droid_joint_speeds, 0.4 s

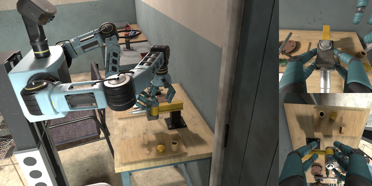R joints 94 23 -87 80 -88 94 55, 530 -78 214, 0 1 -100, -100 -2 0, 39, tips 19 -28 131, 19 28 131, -19 27 131, -19 -28 131. L joints 109 10 -125 119 -140 78 36, 485 12 151, 79 0 -61, 0 -100 0, 30, tips 19 23 130, 19 -24 131, -19 -25 131, -19 24 131. Torso joints 724. Base. Camera 325 -910 715, 11 87 -47, 98 -17 -9

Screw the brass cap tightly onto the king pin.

[-0.06, 0.54, 0.02, 0.50, -0.02, -0.02, -1.92, 0.65, 0.000, 0.000, 0.000, 0.000, 0.000, 0.000, 0.000, 0.000, 0.000, 0.000, 0.000, 0.000, 0.00, 0.00, 0.00, 0.00, 0.00, 0.00, 0.00, 0.86, 0.000, 0.000, 0.000, 0.000, 0.000, 0.000, 0.000, 0.000, 0.000, 0.000, 0.000, 0.000, -0.001, 0.000, 0.000, 0.000]
